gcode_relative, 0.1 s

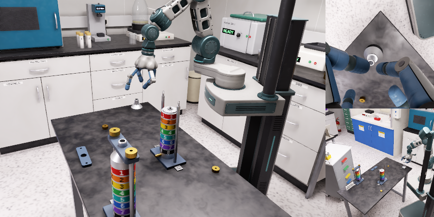R 479 -46 121, 11 4 -99, -40 92 0, 47, tips 0 -33 128, 4 0 154, 0 33 127, -87 0 158. Base. Camera 539 1201 573, -11 -90 -42, -99 11 4

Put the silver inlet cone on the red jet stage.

G91 G1 X0.0 Y0.0 Z-12.0
